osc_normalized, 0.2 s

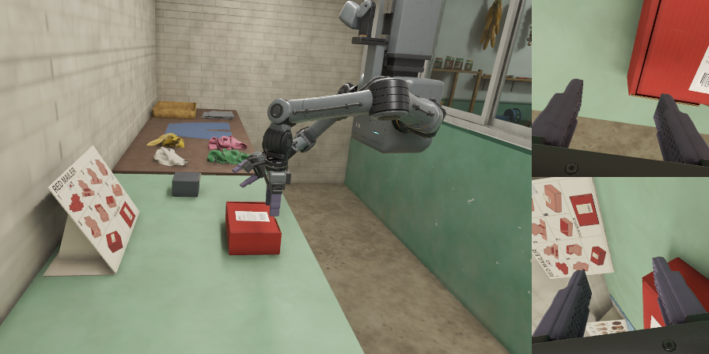R 556 -117 143, 86 24 -45, -47 1 -88, 60. L 543 264 182, 0 -1 -100, -14 -99 1, 70. Base. Camera 896 1274 643, -29 -90 -32, -96 28 7

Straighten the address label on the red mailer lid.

done
